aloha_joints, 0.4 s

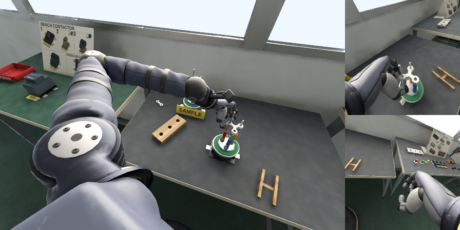R joints 26 132 -48 131 135 -19 -6, 360 -399 241, 0 26 -97, 100 0 0, 11, tips 17 28 106, 18 66 108, 6 43 74, -10 40 66, -21 39 59. L joints 81 71 -92 126 55 -43 78, 495 189 174, 3 -47 -88, -100 -2 -2, 6, tips 18 -31 107, 18 -60 108, 6 -45 62, -10 -43 56, -22 -41 51. Torso joints 676. Base. Head 50 47. Camera 102 61 607, 44 52 -73, 76 -65 0
[1.421, 1.246, -1.608, 2.196, 0.966, -0.753, 1.369, 0.07, 0.018, -0.031, 0.107, 0.018, -0.060, 0.108, 0.006, -0.045, 0.062, -0.010, -0.043, 0.056, -0.022, -0.041, 0.051, 0.447, 2.299, -0.834, 2.280, 2.353, -0.334, -0.107, 0.12, 0.017, 0.028, 0.106, 0.018, 0.066, 0.108, 0.006, 0.043, 0.074, -0.010, 0.040, 0.066, -0.021, 0.039, 0.059, 0.676, 0.000, 0.000, 0.000, 0.865, 0.818]

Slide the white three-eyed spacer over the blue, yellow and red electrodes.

[1.380, 1.238, -1.617, 2.185, 0.909, -0.725, 1.394, 0.00, 0.018, -0.034, 0.105, 0.020, -0.053, 0.104, 0.006, -0.045, 0.062, -0.010, -0.043, 0.056, -0.021, -0.041, 0.051, 0.447, 2.299, -0.834, 2.280, 2.353, -0.334, -0.107, 0.11, 0.017, 0.029, 0.106, 0.018, 0.066, 0.108, 0.006, 0.043, 0.074, -0.010, 0.040, 0.065, -0.021, 0.039, 0.059, 0.676, 0.000, 0.000, 0.000, 0.865, 0.818]
